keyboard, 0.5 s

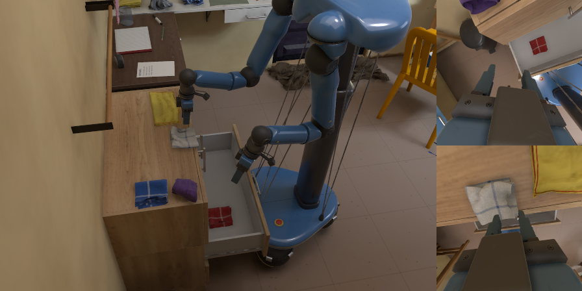R -141 1236 1415, -8 100 -5, -18 3 98, 40. L 92 1245 1079, -34 94 -6, 39 20 90, 60. Base. Camera 2124, 1 71 71, 100 -1 0

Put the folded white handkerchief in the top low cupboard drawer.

R> d9 f2 s4 i3 q12 j5 z20
